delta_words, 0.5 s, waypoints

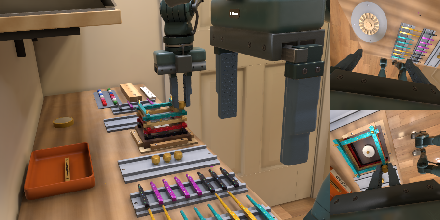R 26 225 728, 0 100 0, 98 0 20, 17. L 82 120 298, 0 100 0, -28 0 96, 110. Base. Camera 322, -2 32 95, 100 6 0

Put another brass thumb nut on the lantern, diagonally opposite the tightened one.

R up 3 open 10 L right 0 B500500500
